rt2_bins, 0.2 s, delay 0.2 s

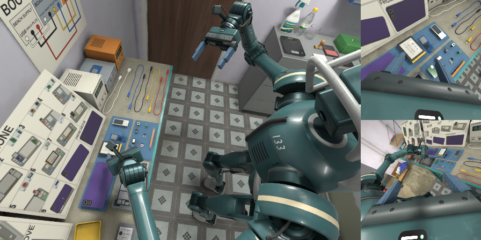R 396 -154 338, 17 86 -48, 82 -39 -41, 110. L 569 185 62, 57 -41 -71, -57 -82 2, 78. Base. Camera 339 368 750, 10 -52 -85, -91 -39 14

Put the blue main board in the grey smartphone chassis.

0 128 128 128 128 128 128 0 139 117 126 127 125 98 75 128 128 128
